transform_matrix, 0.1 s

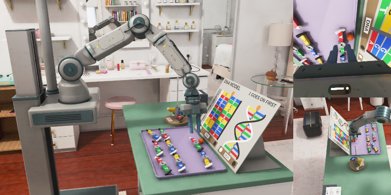R 607 -235 822, 2 -30 -95, 100 3 1, 23. Base. Camera 259 -1268 1319, 12 95 -30, 99 -13 -2
matrix: -0.030 0.999 0.020 0.607 0.952 0.035 -0.305 -0.235 -0.305 0.010 -0.952 0.822; gripper: 0.023
base: 0.000 0.000 0.000

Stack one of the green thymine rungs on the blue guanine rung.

matrix: -0.029 0.999 0.019 0.604 0.952 0.033 -0.304 -0.232 -0.305 0.009 -0.952 0.796
